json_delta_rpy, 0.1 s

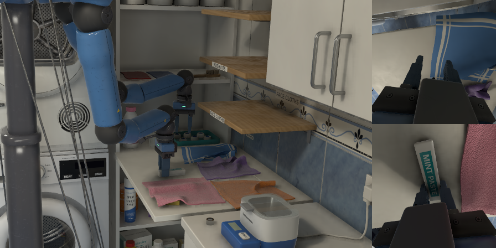R 391 35 17, 0 1 -100, -1 -100 -1, 25. L 563 299 103, 0 0 -100, 94 -34 0, 44. Base. Camera -193 -1688 677, 35 90 -25, 94 -35 3

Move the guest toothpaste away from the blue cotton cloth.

{"right": {"grip": 0.45}}
